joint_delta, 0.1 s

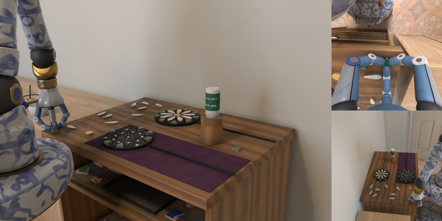R joints -33 16 7 137 -5 27 -19, 298 196 -1, 0 0 -100, 46 89 0, 11, tips 0 -14 132, 12 7 132, -12 6 132. Torso joints 489. Base. Camera -233 -760 391, 72 62 -31, 65 -76 -3

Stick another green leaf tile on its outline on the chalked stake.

R500503499500499498501489t500506497i492496495m508496495 B500500500
